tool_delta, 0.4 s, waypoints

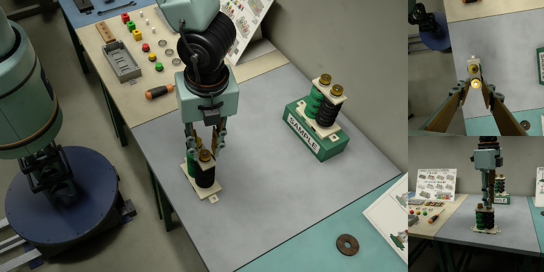R 6 780 535, 0 100 0, 98 0 22, 38. Camera 970, 0 81 59, 100 0 0

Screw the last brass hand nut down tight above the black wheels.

R500500424500501500542
